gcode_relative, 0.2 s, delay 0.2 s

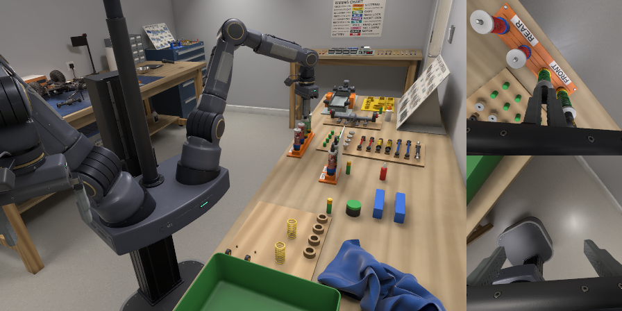R 309 -378 255, 0 1 -100, -39 -92 -1, 110. L 195 638 138, 0 0 -100, -89 46 0, 7. Base. Camera 854 -449 589, -64 62 -45, 72 69 -7

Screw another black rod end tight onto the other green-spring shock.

T2 G91 G1 X0.0 Y0.0 Z0.0 A0.0 B0.0 C0.0 S26.8
